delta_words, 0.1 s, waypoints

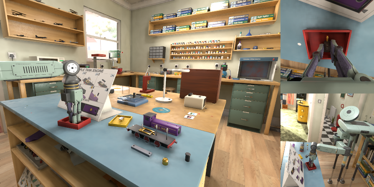R -317 266 640, 0 100 0, 95 0 -32, 19. Base. Camera 294, 0 20 98, 100 -2 0

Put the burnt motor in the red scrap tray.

R down 1 tipaway 0 open 13 B500500500
